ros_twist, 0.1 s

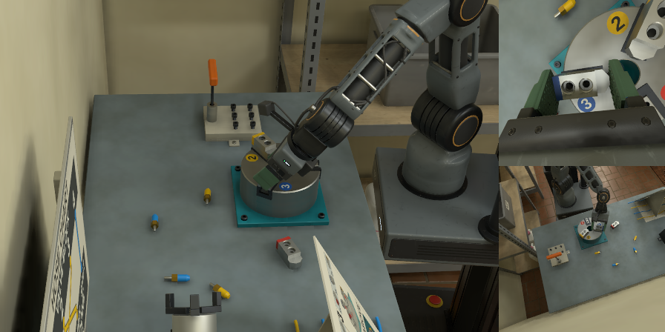R 431 171 110, 53 -22 -82, -38 -92 0, 63. Base. Camera 469 1470 1162, 0 -78 -63, -100 -4 5

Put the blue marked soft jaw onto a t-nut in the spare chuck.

twist: {linear: {x: 0.002, y: 0.000, z: -0.009}, angular: {x: 0.00, y: 0.00, z: 0.00}}
gripper: {position: 0.074}
cmd_vel: {linear: {x: 0.000, y: 0.000}, angular: {z: 0.00}}
